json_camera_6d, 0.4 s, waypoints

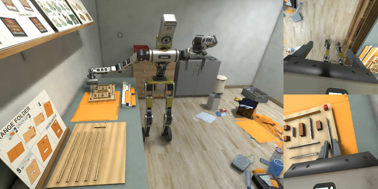R -501 -37 1556, 10 98 -18, -98 7 -17, 15. L 399 -200 1167, -2 88 48, -100 2 -7, 110. Base. Camera 1603, 2 -88 -48
{"right": {"position": [-0.501, -0.037, 1.556], "rotation": [0.156, -0.199, -0.968, -0.982, 0.071, -0.173], "gripper": 0.015}, "left": {"position": [0.399, -0.200, 1.167], "rotation": [0.072, 0.479, -0.875, -0.997, 0.019, -0.072], "gripper": 0.110}, "base": [0.000, 0.000, 0.000]}

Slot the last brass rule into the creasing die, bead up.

{"right": {"position": [-0.481, -0.132, 1.528], "rotation": [0.156, -0.200, -0.967, -0.982, 0.071, -0.173], "gripper": 0.015}, "left": {"position": [0.398, -0.200, 1.167], "rotation": [0.072, 0.479, -0.875, -0.997, 0.019, -0.072], "gripper": 0.110}, "base": [0.000, 0.000, 0.000]}
